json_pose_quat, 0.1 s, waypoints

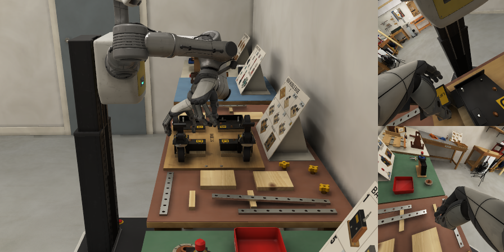R 429 -479 1073, 28 -4 -96, -63 -77 -15, 0, tips 18 45 134, 26 55 136, 6 56 134, -11 55 131. L 308 -224 955, 5 14 -99, 100 0 5, 82, tips 11 -2 134, 25 -100 135, 7 -100 135, -12 -100 131. Base. Camera 393 -1780 1508, -3 94 -33, 100 3 -2
{"right": {"position": [0.429, -0.479, 1.073], "rotation": [0.028, -0.929, 0.341, -0.139], "gripper": 0.000, "thumb": [0.018, 0.045, 0.134], "index": [0.026, 0.055, 0.136], "middle": [0.006, 0.056, 0.134], "ring": [-0.011, 0.055, 0.131]}, "left": {"position": [0.308, -0.224, 0.955], "rotation": [0.033, -0.706, -0.705, -0.068], "gripper": 0.082, "thumb": [0.011, -0.002, 0.134], "index": [0.025, -0.100, 0.135], "middle": [0.007, -0.100, 0.135], "ring": [-0.012, -0.100, 0.131]}, "base": [0.000, 0.000, 0.000]}

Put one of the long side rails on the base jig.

{"right": {"position": [0.428, -0.479, 1.073], "rotation": [0.029, -0.929, 0.342, -0.140], "thumb": [0.018, 0.046, 0.132], "index": [0.025, 0.053, 0.135], "ring": [-0.011, 0.054, 0.131]}, "left": {"position": [0.308, -0.218, 0.969], "rotation": [0.040, -0.706, -0.704, -0.067], "gripper": 0.083, "index": [0.025, -0.099, 0.135], "ring": [-0.011, -0.100, 0.131]}, "base": [0.000, 0.001, 0.000]}
